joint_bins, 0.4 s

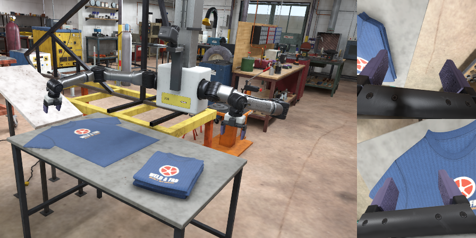R joints 87 80 -95 76 72 -84 -83, 446 -711 164, -4 -32 -95, -99 16 -1, 73. L joints -53 79 65 135 93 -103 35, 288 449 240, 0 0 -100, 0 100 0, 94. Torso joints 320. Base. Camera 1614 826 762, -84 -44 -32, -48 87 7

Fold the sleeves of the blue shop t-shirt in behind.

126 126 120 109 130 145 104 190 127 128 127 128 126 130 128 255 131 128 128 128
